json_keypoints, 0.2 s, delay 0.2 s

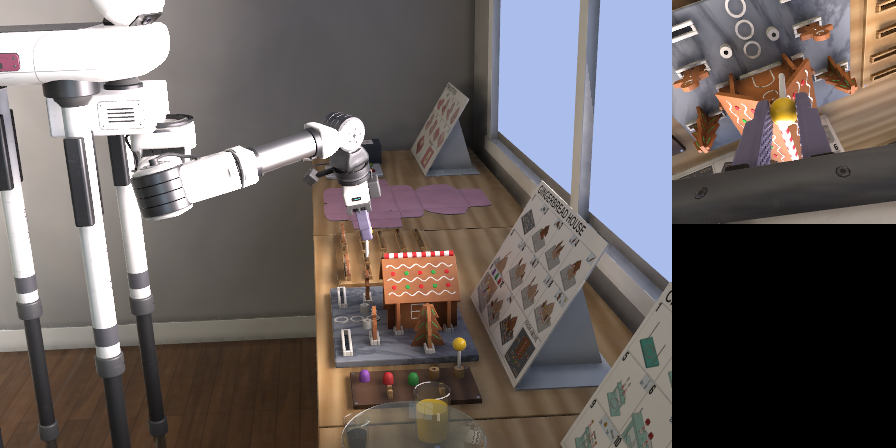R 652 -119 1010, 18 24 -95, 1 97 25, 22. Base. Camera 589 -1731 1529, 0 95 -30, 100 -1 -4
{"arm": {"points": [630.0, -148.4, 1124.2, 651.7, -139.4, 1004.7, 652.0, -98.9, 1015.1]}, "base": [0.0, 0.0, 0.000]}

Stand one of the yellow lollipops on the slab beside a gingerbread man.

{"arm": {"points": [622.5, -131.5, 1038.4, 644.3, -116.1, 920.0, 643.6, -81.3, 929.9]}, "base": [0.0, 0.1, 0.000]}
